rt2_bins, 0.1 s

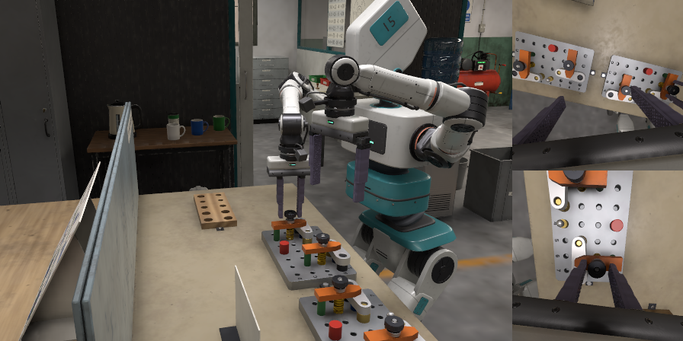R 467 94 958, 0 1 -100, 95 -31 0, 43. L 498 360 1126, 0 0 -100, 17 -99 0, 128. Base. Camera 1070 1177 1476, -40 -87 -30, -91 42 0

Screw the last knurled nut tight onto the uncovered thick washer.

0 128 128 128 128 128 128 160 128 128 128 128 128 128 0 128 128 128
